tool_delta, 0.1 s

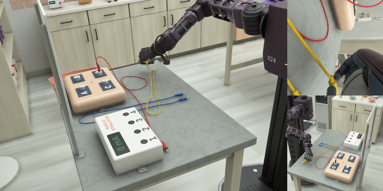R -34 537 1274, -5 75 65, -100 -4 -3, 3, tips 15 26 91, 15 46 92, 6 37 53, -8 34 48, -18 34 44. Base. Camera 582, -4 49 87, 100 9 0

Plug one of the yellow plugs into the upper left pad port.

R497498496500500500497t500505497i501492496m500501499r500500500l500501499 B500500500
